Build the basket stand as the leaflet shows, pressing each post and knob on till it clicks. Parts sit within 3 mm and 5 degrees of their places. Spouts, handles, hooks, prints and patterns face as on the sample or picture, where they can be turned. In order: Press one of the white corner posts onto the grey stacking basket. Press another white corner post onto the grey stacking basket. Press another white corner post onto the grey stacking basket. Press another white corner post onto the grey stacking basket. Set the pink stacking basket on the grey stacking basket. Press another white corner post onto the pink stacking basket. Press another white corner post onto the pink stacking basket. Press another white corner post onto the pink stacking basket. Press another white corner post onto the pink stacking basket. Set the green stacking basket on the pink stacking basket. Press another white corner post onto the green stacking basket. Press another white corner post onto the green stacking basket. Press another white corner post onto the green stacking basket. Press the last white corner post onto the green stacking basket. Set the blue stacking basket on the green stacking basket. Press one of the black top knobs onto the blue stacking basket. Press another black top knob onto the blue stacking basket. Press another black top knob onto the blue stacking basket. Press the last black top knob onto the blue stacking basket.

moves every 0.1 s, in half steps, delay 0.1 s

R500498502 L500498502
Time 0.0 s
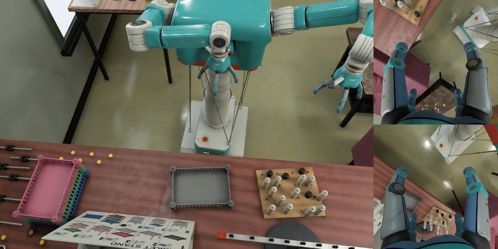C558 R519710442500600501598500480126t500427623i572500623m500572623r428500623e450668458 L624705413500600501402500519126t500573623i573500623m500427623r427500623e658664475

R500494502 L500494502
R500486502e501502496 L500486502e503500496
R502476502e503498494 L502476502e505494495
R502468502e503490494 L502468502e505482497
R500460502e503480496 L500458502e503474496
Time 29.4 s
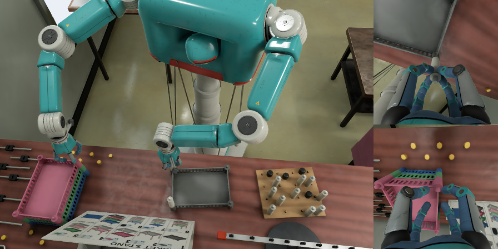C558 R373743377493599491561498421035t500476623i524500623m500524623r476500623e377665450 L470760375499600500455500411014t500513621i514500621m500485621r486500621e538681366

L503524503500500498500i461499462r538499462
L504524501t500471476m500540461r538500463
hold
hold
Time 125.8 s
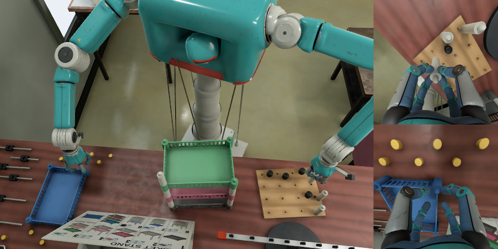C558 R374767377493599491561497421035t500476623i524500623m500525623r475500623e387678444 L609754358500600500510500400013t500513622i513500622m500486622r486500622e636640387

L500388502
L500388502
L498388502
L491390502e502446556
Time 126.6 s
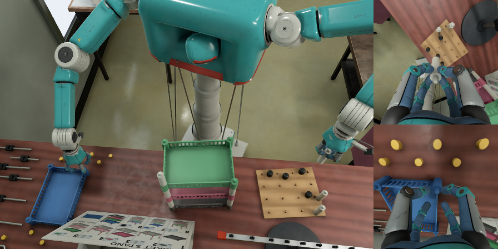C558 R374767377493599491561497421035t500476623i524500623m500525623r475500623e386678444 L602710359500600500510500400013t500513622i513500622m500486622r486500622e637614406

L394474513
L392478514
L392478514
L393478512
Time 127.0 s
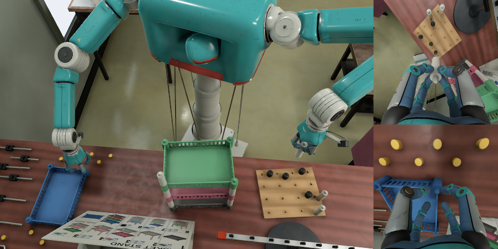C558 R374767377493599491561497421035t500476623i524500623m500525623r475500623e386678444 L580703362500600500510500401013t500513622i513500622m500486622r486500622e636620396

L393478512
L394478515e436554403
L394478515e423542407
L392478514
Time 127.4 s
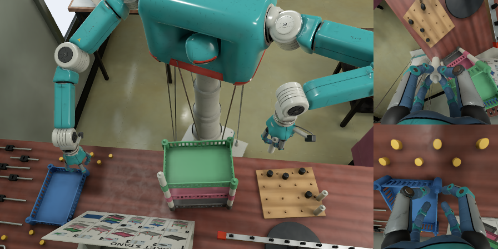C558 R374767377493599491561497421035t500476623i524500623m500525623r475500623e386678444 L557699364500600500510500401013t500513622i513500622m500486622r486500622e627632376

L392480514
L394478515
L394478515
L394478515
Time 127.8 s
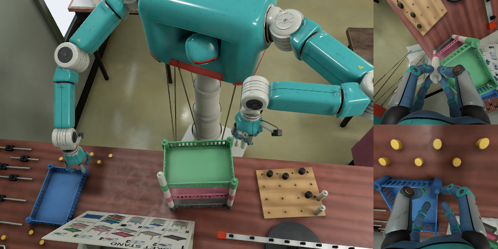C558 R374767377493599491561497421035t500476623i524500623m500525623r475500623e386678444 L534695367501600500510500401013t500513622i513500622m500486622r486500622e605639359

L394478517
L394478517
L394478515
L394478515
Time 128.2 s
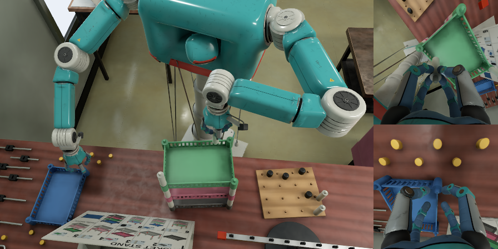C558 R373767377493599491561497421035t500476623i524500623m500525623r475500623e386678444 L510690370501600500510500401013t500513622i513500622m500486622r486500622e579641350

L394478515500498502500
L394480515
L394484515
L398494516
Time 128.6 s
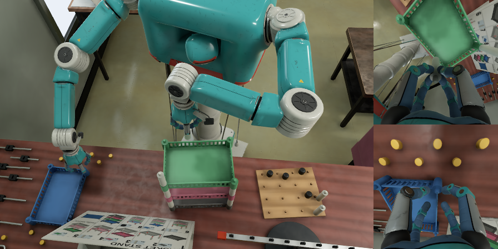C558 R373767377493599491561497421035t500476623i524500623m500525623r475500623e386678444 L487686372500600500511500401013t500513622i513500622m500486622r486500622e555640351

L423516513
L451534507
L479530503
L496516501
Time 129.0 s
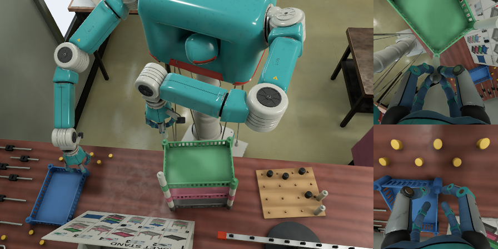C558 R373767377493599491561497421035t500476623i524500623m500525623r475500623e386678444 L470690374501600500511500401013t500513622i513500622m500486622r486500622e539641355

L502504502
L502498502t500469474i459499459m500542456
hold
hold
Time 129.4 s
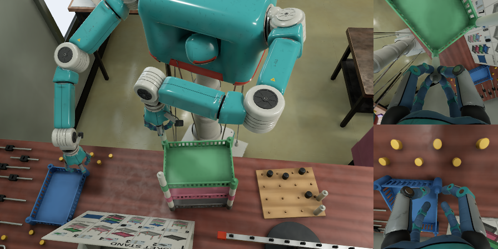C558 R373767377493599491561497421035t500476623i524500623m500525623r475500623e386678444 L469692374500600500511500401013t500513622i513500622m500486622r486500622e538642355

L502508502
L501520504
L501524504
L502520502
L502516502
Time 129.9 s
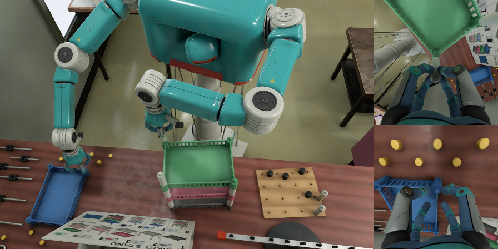C558 R373767377493599491561497421035t500476623i524500623m500525623r475500623e386678444 L469696375500600500511500401013t500513622i513500622m500486622r486500622e538644355

L502514502
L502516502
L500518500
L500518500
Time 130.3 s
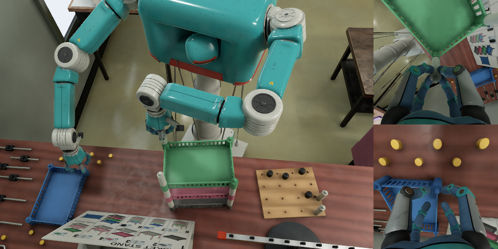C558 R373767377493599491561497421035t500476623i524500623m500525623r475500623e386678444 L469700375500600500511500401013t500513622i513500622m500486622r486500622e539646355

L502526500
L502526500i459500458m500541458
hold
L502524500
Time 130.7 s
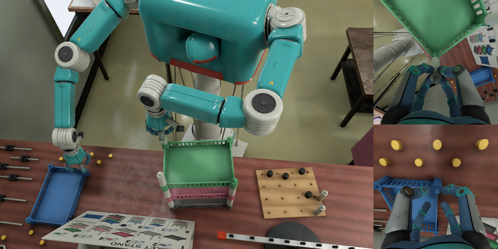C558 R374767377493599491561497421035t500476623i524500623m500525623r475500623e386678444 L469700375499600499511499401013t500513622i513500621m500486621r486500621e539647355

hold
L502522500
L502506500
L500492500
L500490500
L500490502
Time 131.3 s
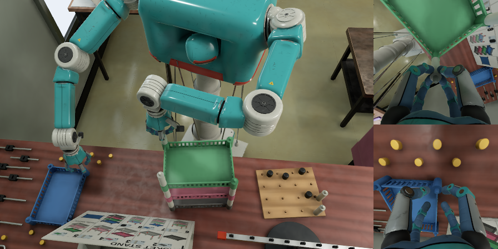C558 R374767377493599491561497421035t500476623i524500623m500525623r475500623e386678444 L469700375500600499511499401013t500513622i513500621m500486622r486500621e538647355

hold
hold
hold
L500500502t500482489i474500483m500526483r526500483
L500502502t500501500i499500500m500501500r501500500
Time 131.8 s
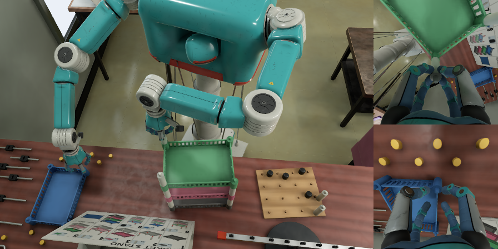C558 R373767376493599491561497421035t500476623i524500623m500525623r475500623e386678444 L469699374500600500511500401013t500513622i513500621m500486622r486500621e538646355

L502502502t500501500i501500500m500499500r499500500
Lt500502500i502500500m500498500r498500500
Lt500503499i502500499m500498499r497500499
Lt500505500i505500500m500496500r496500500
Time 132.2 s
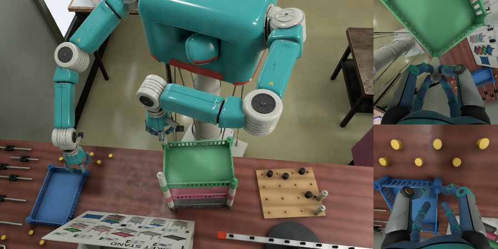C558 R373767377493599491561497421035t500476623i524500623m500525623r475500623e386678444 L469700375500600500511500401019t500516622i516500623m500484623r484500622e538646355

Li506500500m500494500r495500500
Lt500504501i505500501m500495501r496500501
L500494502m500497501
L500476502
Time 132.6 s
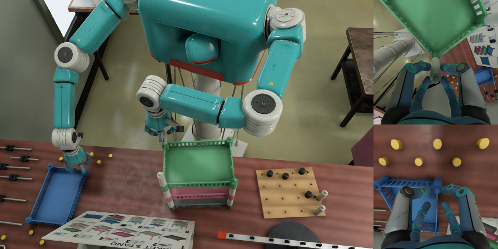C558 R373767377493599491561497421035t500476623i524500623m500525623r475500623e386678444 L469700374500600500511500401029t500521622i521500622m500478622r479500622e538647355

L503454503
L517432498
L535424492
L564454482r499500500
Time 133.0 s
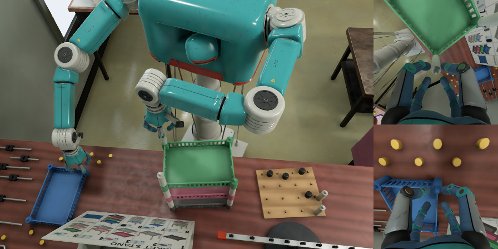C558 R373767377493599491561497421035t500476623i524500623m500525623r475500623e386678444 L470692374500600500511500401031t500522623i522500623m500477623r478500623e540642355

L590496473
L604526468
L604538468
L599544469
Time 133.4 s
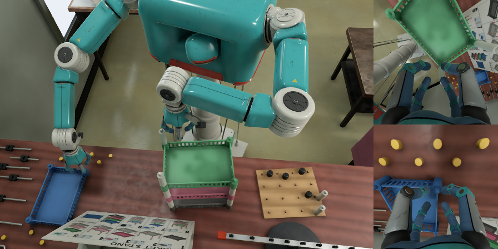C558 R374767377493599491561497421035t500476623i524500623m500525623r475500623e386678444 L487689369500600499511500401031t500522623i522500623m500477623r477500623e557641350

L599544471
L599542471
L601542470
L601542470
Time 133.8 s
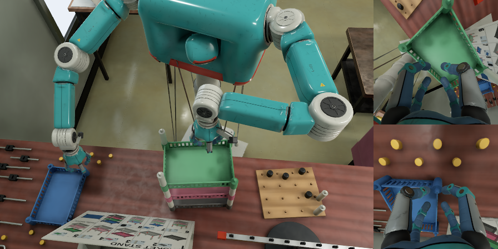C558 R373767377493599491561497421035t500476623i524500623m500525623r475500623e386678444 L508699362500600500511500401031t500522623i522500623m500477623r477500623e580645350

L599542469
L599542469
L599542469e587492542
L599542471500502500500e580486545
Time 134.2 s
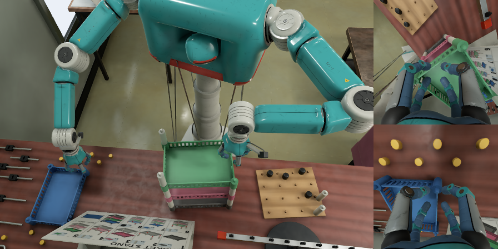C558 R373767377493599491561497421035t500476623i524500623m500525623r475500623e386678444 L530708355500600500511500401031t500522623i522500623m500477623r477500623e602647357

L599542469
L599542471
L599540469
L599542469
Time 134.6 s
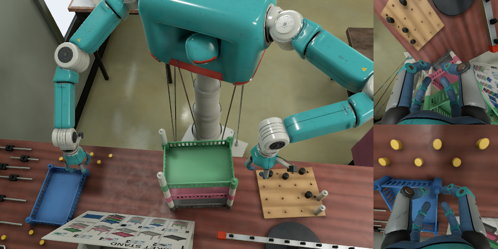C558 R374767377493599491561497421035t500476623i524500623m500525623r475500623e386678444 L549717349500600500510500401031t500522623i522500623m500477623r477500623e618644367

L599542469
L599542469
L599542469
L599542469
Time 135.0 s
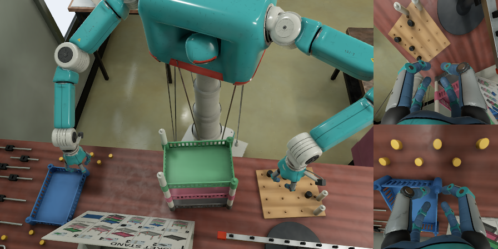C558 R373767377493599491561497421035t500476623i524500623m500525623r475500623e386678444 L573727341500600500510500401031t500522623i522500623m500477623r477500623e628641376

L599542469
L599544471
L597546471
L588558473e497524495
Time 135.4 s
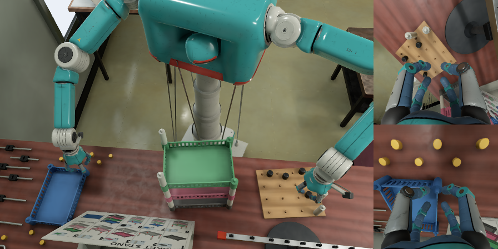C558 R373767377493599491561497421035t500476623i524500623m500525623r475500623e386678444 L594737335500600500510500401031t500522623i522500623m500477623r477500623e631642381

L575572478
L549574484
L524568493
L509542498
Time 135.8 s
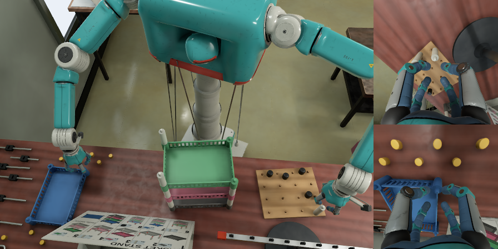C558 R374767377493599491561497421035t500476623i524500623m500525623r475500623e386678444 L610752330500600500510500401031t500522623i522500623m500477623r477500623e630649379

L502518502
L500502502
hold
hold
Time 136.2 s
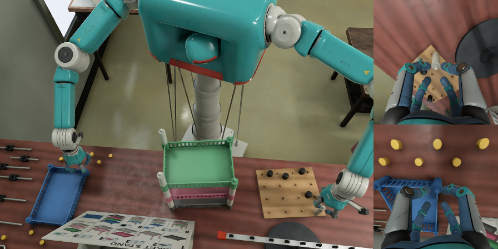C558 R374767377493599491561497421035t500476623i524500623m500525623r475500623e386678444 L611758330500600500510500401031t500522623i522500623m500477623r477500623e629654378

L500516500
L500534500
L500542502
L502538502
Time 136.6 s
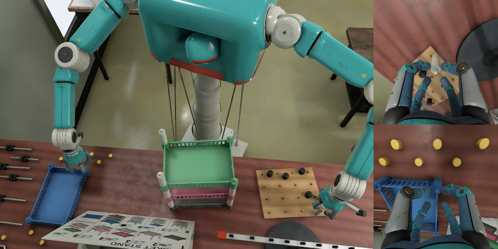C558 R373767377493599491561497421035t500476623i524500623m500525623r475500623e386678444 L611763329500600500510500401031t500522623i522500623m500477623r477500623e628657377

L502524502
hold
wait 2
Lt500492500i492500500m500509500r508500500
Lt500493499i493500498m500507498r507500498
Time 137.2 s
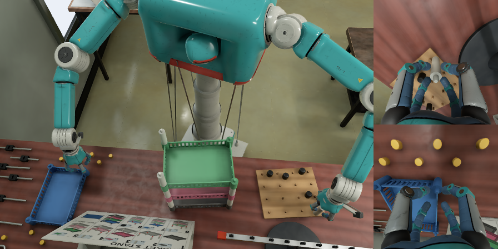C558 R373767377493599491561497421035t500476623i524500623m500525623r475500623e386678444 L611768329500600500510500401031t500522623i522500623m500477623r477500623e626661377

Lt500485493i478500489m500522488r521500489
Lt500496500i496500500m500505500r504500500
Lt500494497i492500496m500509496r508500497
Lt500481488i473500482m500527482r526500483
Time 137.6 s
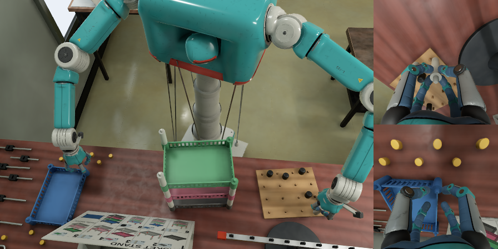C558 R373767377493599491561497421035t500476623i524500623m500525623r475500623e386678444 L611768329500600500510500401017t500515622i515500622m500485622r485500621e626661377

Lt500470475i461500462m500540461r539500463
Lt500470474i461500460m500540459r539500460
Lt500471475i461500462m500540460r539500462
Lt500471476
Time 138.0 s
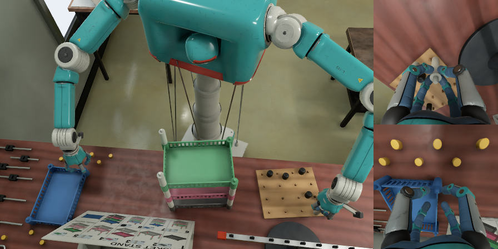C558 R373767377493599491561497421035t500476623i524500623m500525623r475500623e386678444 L611768329500600500510500401014t500513621i514500621m500486621r486500621e626661377

hold
hold
L500480502
L498460502
L481436502
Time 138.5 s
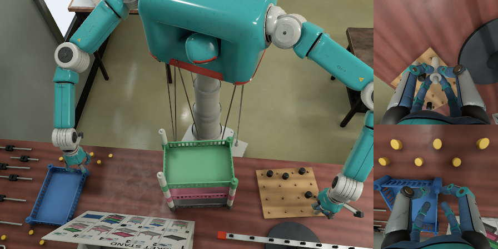C558 R374767377493599491561497421035t500476623i524500623m500525623r475500623e386678444 L611765329500600500510500401014t500513621i514500621m500486621r486500621e627660377

L460420505500498500500
L437414506500496500500
L424418509500496500500
L418420510500496500500
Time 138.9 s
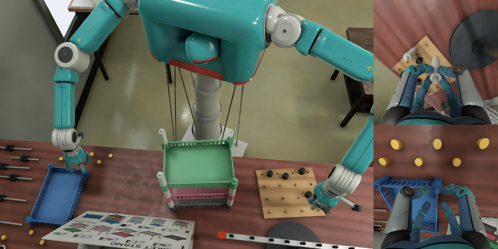C558 R374767377493599491561497421035t500476623i524500623m500525623r475500623e386678444 L601749330500600499512499401014t500513621i514500621m500486621r486500621e629650378

L416420509502496500500
L416422510502494500500
L416422510500494500500
L416422509500496500500
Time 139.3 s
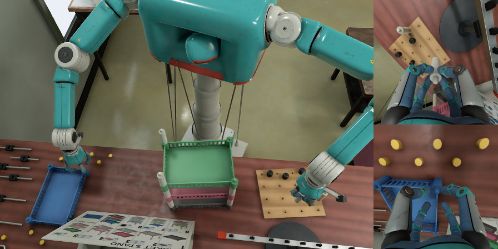C558 R373767377493599491561497421035t500476623i524500623m500525623r475500623e386678444 L583733332500600500516500401014t500513621i514500621m500486621r486500621e628643376

L416420510500496500500
L416422510502494500500
L414422509502494500500e464490467
L416422508500496500500e460486466
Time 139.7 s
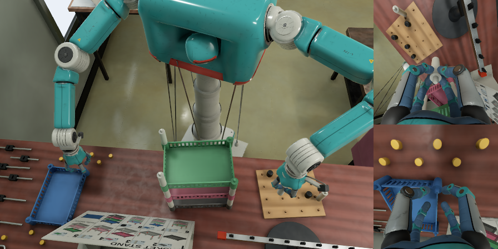C558 R374767377493599491561497421035t500476623i524500623m500525623r475500623e386678444 L564716334500600500520500402014t500513621i514500621m500486621r486500621e623641372

L416422510500496500500
L415422511500494500500
L416420510
L414422509500496500500
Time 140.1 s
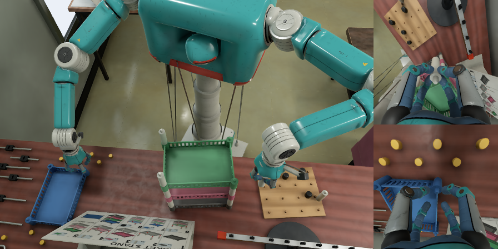C558 R374767377493599491561497421035t500476623i524500623m500525623r475500623e386678444 L548702335501600500523500403014t500513621i514500621m500486621r486500621e613638364

L416432510500494500500
L428466510
L447500506
L472514504
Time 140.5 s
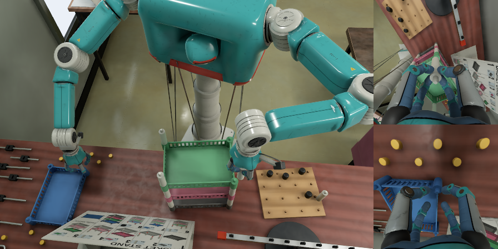C558 R373767377493599491561497421035t500476623i524500623m500525623r475500623e386678444 L529690337501600500526500403014t500513621i514500621m500486621r486500621e600637356

L491510502
hold
hold
hold
L501514504
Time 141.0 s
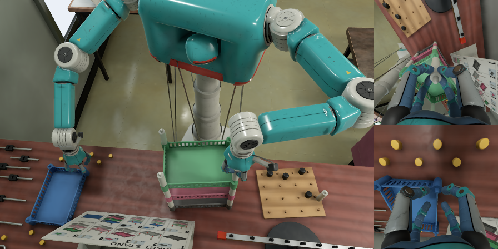C558 R373767377493599491561497421035t500476623i524500623m500525623r475500623e386678444 L527692337501600500526500403014t500513621i514500621m500486621r486500621e596638355

L503528505
L503528505
L502520502
L500516502
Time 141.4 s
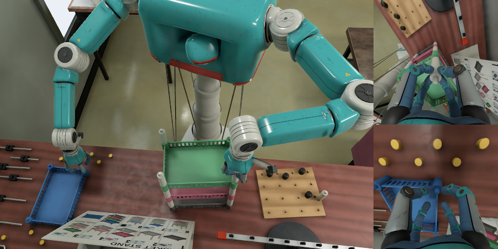C558 R374767377493599491561497421035t500476623i524500623m500525623r475500623e386678444 L527696337501600500526500403014t500513621i514500621m500486621r486500621e597640355

L500514502
L502516502
L502518502500498502500
L502520502
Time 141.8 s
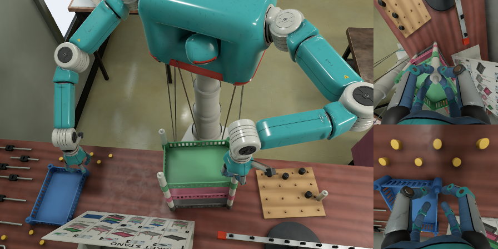C558 R374767377493599491561497421035t500476623i524500623m500525623r475500623e386678444 L527700337501600500526500403014t500513621i514500621m500486621r486500621e597642355

L503526503
hold
L500524502
hold
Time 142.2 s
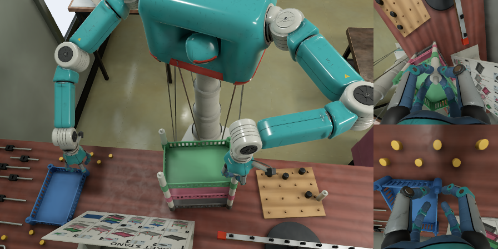C558 R374767377493599491561497421035t500476623i524500623m500525623r475500623e386678444 L527701337499600499527499404013t500513621i514500620m500486621r486500620e597643355

hold
R500498498 L500508502
L500492502
L500490500
hold
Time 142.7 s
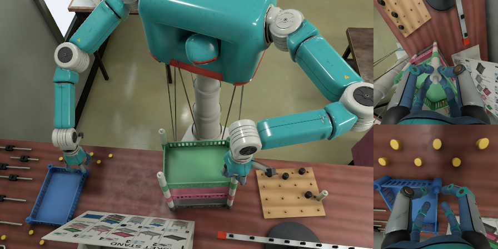C558 R374767376493599491561498421035t500476623i524500623m500525623r475500623e386678444 L527700337500600500526500404014t500513621i514500620m500486621r486500620e597643355

L502492502500500500500
hold
L500496502
L500498502t500479486i471500478m500530477r529500478
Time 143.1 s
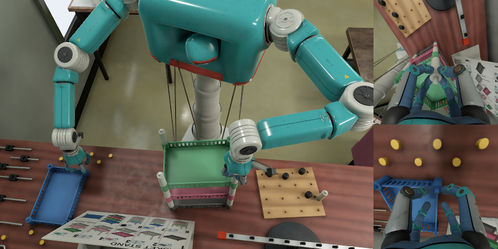C558 R374767377493599491561497421035t500476623i524500623m500525623r475500623e386678444 L527700337500600500526500404014t500513621i514500620m500486621r486500620e597642355

L502500502t500495497i492500496m500509496r508500496
L502504502t500501500i501500500m500499500r499500500
Lt500502500i502500500m500498500r498500500
Lt500502500i502500500m500498500r498500500
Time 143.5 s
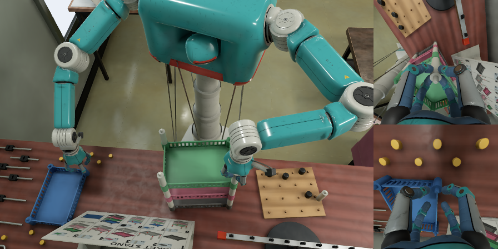C558 R374767377493599491561497421035t500476623i524500623m500525623r475500623e386678444 L527700337500600500526500404018t500515621i516500621m500484622r484500621e597643355

hold
Lt500501500r499500500
hold
hold
L500476502
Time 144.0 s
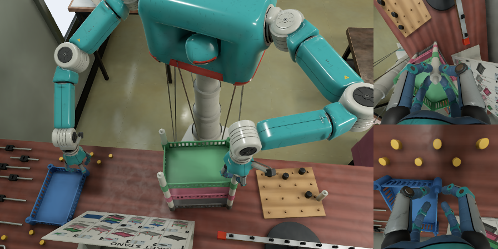C558 R374767377493599491561497421035t500476623i524500623m500525623r475500623e386678444 L527701337500600500526500404021t500517621i517500621m500483622r483500621e597643355

L503452503e503470503
L518432504m500499500
L536432506500502500500t500502500i502500500m500498500r499500500
L564470506500504500500t500503501i503500501m500497501r497500501
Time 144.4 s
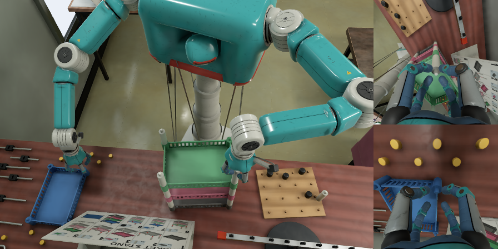C558 R374767377493599491561497421035t500476623i524500623m500525623r475500623e386678444 L528692337500600500526500404021t500517621i517500621m500482622r482500621e598638356

L587520505500504500500t500504501i504500501m500496501r496500501
L595550505500504500500t500503501i503500501r496500501
L593558507500506500500t500502501r497500501
L590562508i502500501
